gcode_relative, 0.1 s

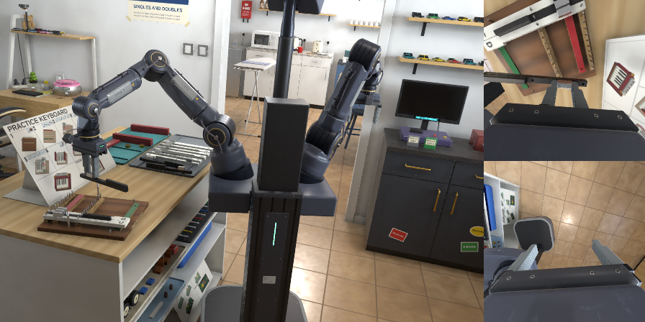R 286 -426 1108, 0 0 -100, 0 -100 0, 110. L -133 628 977, 0 -2 -100, 54 84 -1, 27. Base. Camera -1444 238 1544, 93 -8 -35, -6 -100 8

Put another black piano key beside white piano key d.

T2 G91 G1 X-22.2 Y12.4 Z-0.9 A0.1 B-0.2 C5.3 S0.3
